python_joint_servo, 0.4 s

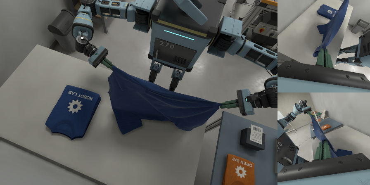R joints 97 85 -87 111 -20 54 -72, 396 -273 406, 19 94 -27, 97 -22 -9, 3. L joints 100 82 -73 109 -51 75 -45, 394 322 416, 19 -69 -70, -96 -27 1, 2. Torso joints 515. Base. Camera 819 13 1159, -41 -12 -91, -37 93 4
right.servo_j([1.686, 1.478, -1.525, 1.943, -0.346, 0.939, -1.251])
right.gripper.move(0.003)
left.servo_j([1.737, 1.427, -1.272, 1.901, -0.892, 1.308, -0.791])
left.gripper.move(0.002)
torso.move(0.515)
base.move(0.000, 0.000, 0.000)

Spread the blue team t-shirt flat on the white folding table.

right.servo_j([1.885, 1.420, -1.510, 1.885, -0.383, 0.946, -1.057])
right.gripper.move(0.006)
left.servo_j([1.838, 1.330, -1.169, 1.757, -0.869, 1.408, -0.663])
left.gripper.move(0.000)
torso.move(0.513)
